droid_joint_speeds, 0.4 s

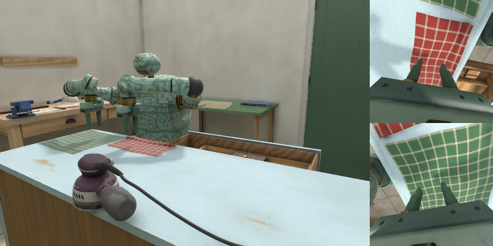R joints 121 31 -88 103 -116 119 -49, 507 -114 208, -1 0 -100, 99 -14 -1, 47. L joints 127 32 -96 98 -110 113 -71, 532 137 207, -1 1 -100, -99 16 1, 44. Torso joints 174. Base. Camera 1395 838 486, -87 -43 -22, -44 90 -2

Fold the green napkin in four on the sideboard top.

[0.07, 0.50, -0.14, -0.06, -0.08, 0.06, -0.61, 0.50, -0.07, -0.67, 0.05, -0.58, 0.02, -0.03, 0.11, 0.52, 0.003, 0.000, 0.000, 0.000]
